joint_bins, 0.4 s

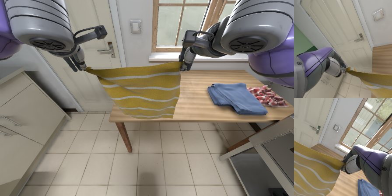R joints 106 51 -62 134 53 -95 76, 471 -124 1189, 27 9 -96, 96 -3 27, 0, tips 13 47 123, 23 50 126, 2 47 125, -13 47 122. L joints 147 53 -110 131 61 -100 110, 474 233 1189, 27 13 -95, -75 -59 -29, 0, tips 14 -47 121, 20 -59 126, 4 -49 123, -12 -51 121. Torso joints 477. Base. Head 0 46. Camera 144 0 1368, 70 0 -72, 0 -100 0

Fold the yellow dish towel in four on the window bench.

133 109 117 131 127 101 138 1 128 128 128 128 128 128 128 128 128 128 128 128 123 125 126 130 137 108 150 0 128 128 128 128 128 128 128 128 128 128 128 128 128 128 128 128 128 128
